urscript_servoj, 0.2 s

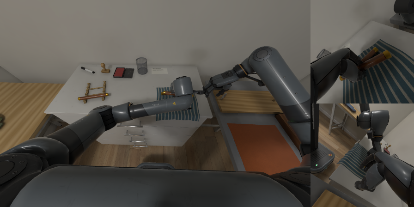R joints 20 63 -6 107 103 -92 -58, 493 -295 967, 0 0 -100, -1 100 0, 43, tips 17 17 124, 26 77 125, 6 76 124, -13 40 67. L joints 49 11 -65 95 13 -93 78, 534 -116 891, 0 0 -100, -100 -1 0, 0, tips 16 -40 122, 24 -53 124, 6 -51 123, -14 -42 56. Torso joints 650. Base. Head 2 55. Camera 122 2 1394, 57 2 -82, 3 -100 0
servoj([0.3485, 1.1007, -0.0989, 1.8758, 1.8008, -1.6128, -1.0108]) # right
rq_move(140) # right
set_thumb([0.017, 0.017, 0.124]) # right
set_index([0.026, 0.077, 0.125]) # right
set_middle([0.006, 0.076, 0.124]) # right
set_ring([-0.013, 0.040, 0.067]) # right
servoj([0.8556, 0.1990, -1.1280, 1.6615, 0.2224, -1.6160, 1.3678]) # left
rq_move(255) # left
set_thumb([0.016, -0.040, 0.122]) # left
set_index([0.024, -0.053, 0.124]) # left
set_middle([0.006, -0.051, 0.123]) # left
set_ring([-0.014, -0.042, 0.056]) # left
set_torso([0.650])
set_base([0.000, 0.000, 0.0000])
set_head([0.0324, 0.9589])

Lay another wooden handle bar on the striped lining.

rq_move(141) # right
set_middle([0.006, 0.077, 0.125]) # right
set_ring([-0.013, 0.039, 0.067]) # right
servoj([0.8449, 0.1975, -1.1359, 1.6545, 0.2105, -1.6130, 1.3815]) # left
set_thumb([0.017, -0.044, 0.121]) # left
set_index([0.024, -0.049, 0.122]) # left
set_middle([0.006, -0.048, 0.121]) # left
set_ring([-0.013, -0.042, 0.057]) # left
